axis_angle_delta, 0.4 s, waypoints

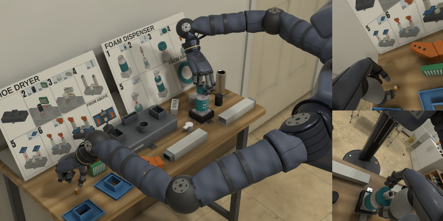R 547 -155 136, -1 2 -100, -87 49 1, 53, tips 15 12 125, 24 81 125, 6 81 126, -10 40 66, -21 39 60. L 689 412 54, 0 0 -100, -99 -15 0, 11, tips 15 -28 125, 15 -64 125, 6 -43 75, -10 -40 66, -21 -39 60. Camera -151 1249 1128, 43 -70 -57, -85 -52 0

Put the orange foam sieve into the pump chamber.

right position: 0.0 -0.1 -0.1; rotation: -0.05 -0.04 1.00 15.3; gripper: 2.6; thumb: 0.0 1.2 0.0; index: 0.0 -1.2 0.0; middle: 0.0 -1.2 0.0; ring: 0.0 0.0 0.0; little: 0.0 0.0 0.0
left position: 0.0 0.0 0.0; rotation: -0.26 0.25 -0.93 0.7; gripper: 1.1; thumb: 0.0 0.0 0.0; index: 0.0 -0.1 0.0; middle: 0.0 0.0 0.0; ring: 0.0 0.0 0.0; little: 0.0 0.0 0.1
